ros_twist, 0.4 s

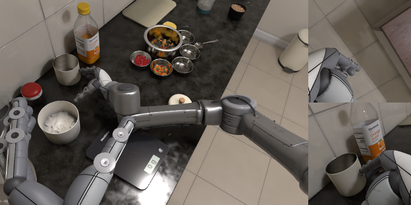R 831 -339 48, 72 36 -59, 45 -89 1, 104, tips 9 -10 133, 25 113 135, 6 113 135, -11 113 131. L 544 -62 481, 43 -90 3, -90 -43 5, 104, tips 9 10 133, 25 -112 135, 7 -113 135, -11 -113 131. Camera 424 32 726, 18 -55 -81, -86 -49 14

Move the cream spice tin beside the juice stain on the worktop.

right_twist: {linear: {x: 0.003, y: -0.024, z: 0.000}, angular: {x: 0.00, y: 0.00, z: -0.15}}
right_gripper: {position: 0.104}
right_thumb: {thumb_x: 0.000, thumb_y: 0.000, thumb_z: 0.000}
right_index: {index_x: 0.000, index_y: 0.000, index_z: 0.000}
right_middle: {middle_x: 0.000, middle_y: 0.000, middle_z: 0.000}
right_ring: {ring_x: 0.000, ring_y: 0.000, ring_z: 0.000}
left_twist: {linear: {x: 0.000, y: 0.000, z: 0.000}, angular: {x: 0.00, y: 0.00, z: 0.00}}
left_gripper: {position: 0.104}
left_thumb: {thumb_x: 0.000, thumb_y: 0.000, thumb_z: 0.000}
left_index: {index_x: 0.000, index_y: 0.000, index_z: 0.000}
left_middle: {middle_x: 0.000, middle_y: 0.000, middle_z: 0.000}
left_ring: {ring_x: 0.000, ring_y: 0.000, ring_z: 0.000}
